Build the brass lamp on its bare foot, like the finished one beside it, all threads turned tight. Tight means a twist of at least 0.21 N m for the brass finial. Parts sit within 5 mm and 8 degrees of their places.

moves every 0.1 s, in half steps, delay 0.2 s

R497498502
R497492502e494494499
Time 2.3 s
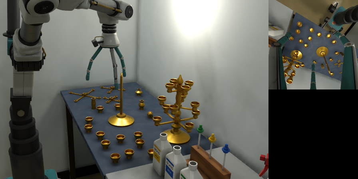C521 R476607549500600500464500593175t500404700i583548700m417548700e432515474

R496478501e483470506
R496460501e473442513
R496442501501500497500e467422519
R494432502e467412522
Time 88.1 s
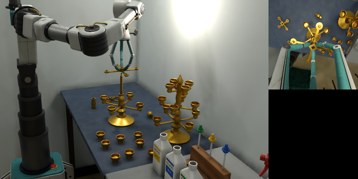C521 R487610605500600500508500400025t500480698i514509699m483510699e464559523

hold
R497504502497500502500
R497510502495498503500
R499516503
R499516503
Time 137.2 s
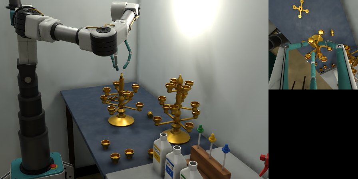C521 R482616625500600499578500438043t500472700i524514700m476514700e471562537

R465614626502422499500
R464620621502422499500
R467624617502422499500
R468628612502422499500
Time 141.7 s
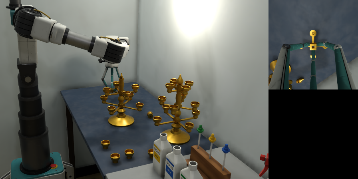C521 R469664674500600500584500555024t500480698i516510699m486509698e476583586

R521374405
R523378396
R525386388498498501500
R526392383
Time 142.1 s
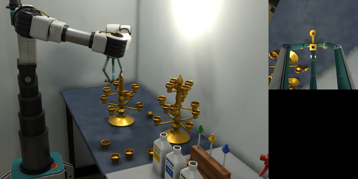C521 R473645662501600501583499556024t500480698i516510699m486509698e479573573

R528400379
R530406373
R531414368
R531422365i489489495m507496498
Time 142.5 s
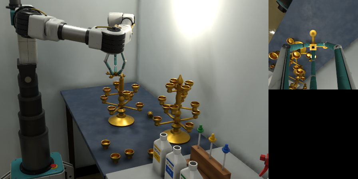C521 R477628644500600501583500556024t500480698i516510699m486509698e478565555

R531432365498498501500
R528446372
R527460387
R520474410
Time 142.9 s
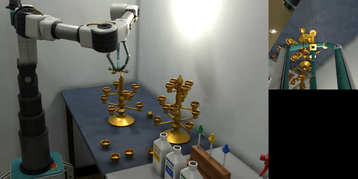C521 R482615623500600501582500557024t500480698i516509699m486509698e471559536

R514484438
R506492465
hold
R498496497
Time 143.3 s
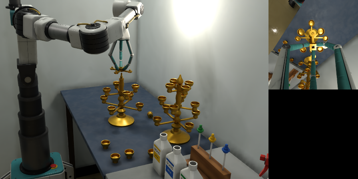C521 R486611606500600500582500557024t500479698i517509699m486509698e464557523

hold
R497496502499500498500t501510498i488489495m506496498
hold
hold
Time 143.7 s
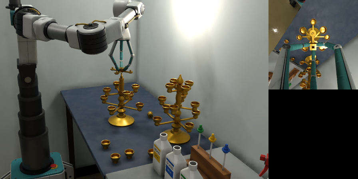C521 R487610604499600500582500557024t500479698i517509699m486509698e463557522

R497504499
R497512499501502497500
R497516499
R497516499
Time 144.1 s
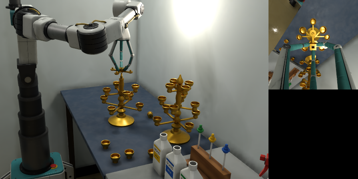C521 R487611604500600500582500557024t500479699i516509699m486508698e463557522

R497512499500502500500
hold
Rt501510497m505496498
hold
